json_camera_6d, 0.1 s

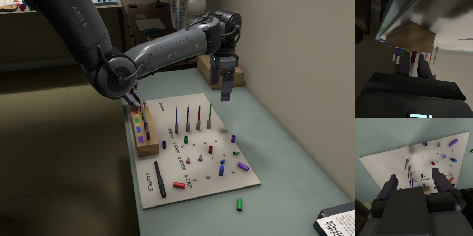R 138 -96 841, 1 80 60, 22 59 -78, 94. L -146 -51 980, 64 72 -28, 72 -41 56, 23. Base. Camera 1409, 0 -80 -60
{"right": {"position": [0.138, -0.096, 0.841], "rotation": [0.975, -0.141, 0.171, 0.222, 0.588, -0.778], "gripper": 0.094}, "left": {"position": [-0.146, -0.051, 0.980], "rotation": [-0.286, 0.560, 0.778, 0.716, -0.414, 0.562], "gripper": 0.023}, "base": [0.000, 0.000, 0.000]}

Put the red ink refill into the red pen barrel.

{"right": {"position": [0.124, -0.094, 0.851], "rotation": [0.952, -0.239, 0.191, 0.298, 0.583, -0.756], "gripper": 0.054}, "left": {"position": [-0.157, -0.063, 0.985], "rotation": [-0.241, 0.531, 0.812, 0.727, -0.456, 0.514], "gripper": 0.023}, "base": [0.000, 0.000, 0.000]}
